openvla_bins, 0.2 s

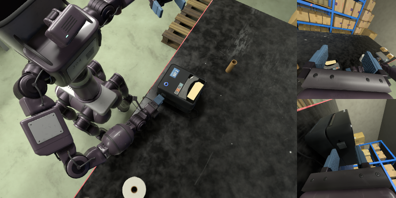R 61 4 1102, 68 -68 29, 8 -33 -94, 46. L 87 -351 786, 50 83 -26, -85 42 -30, 94. Camera 1140, 0 -38 -93

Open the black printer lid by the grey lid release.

130 125 138 120 135 118 124 128 128 128 128 128 128 255
